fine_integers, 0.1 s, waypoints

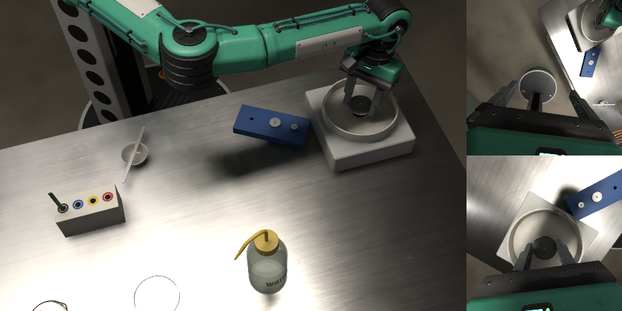R 719 -195 97, -4 -24 -97, -98 18 0, 48. L 501 -9 317, 0 0 -100, 0 -100 0, 110. Camera 863 -990 1097, -28 48 -83, 91 42 -6
71868,-19475,9697,18840,-22560,2373,4844,50095,-882,31680,-31408,13,30,11000

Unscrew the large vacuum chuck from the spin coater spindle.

72093,-19572,9692,26311,-14484,3432,3855,50081,-974,31711,-31405,20,9,11000
